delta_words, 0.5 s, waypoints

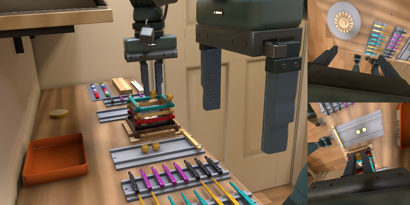R -13 193 665, 0 100 1, -98 0 -20, 17. L 82 120 298, 0 100 0, -28 0 96, 110. Base. Camera 322, -2 32 95, 100 6 0

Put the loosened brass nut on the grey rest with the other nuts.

R right 24 down 43 near 43 cw 60 close 8 L right 0 B500500500
